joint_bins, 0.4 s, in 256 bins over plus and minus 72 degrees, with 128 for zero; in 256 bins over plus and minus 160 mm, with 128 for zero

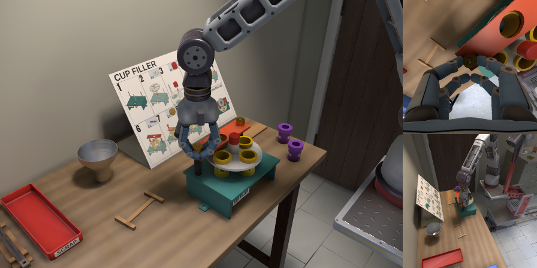R joints -39 25 104 0 51 168, 708 338 162, 0 0 -100, -62 -79 1, 20, tips 18 -17 147, 18 19 147, -18 8 143, -18 -7 143. Torso joints 374. Base. Camera 236 836 657, 57 -61 -55, -74 -68 -1

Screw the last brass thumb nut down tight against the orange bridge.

128 128 129 128 128 112 44 127 120 130 129 137 131 128 129 128 128 127 128 128 128 128 128
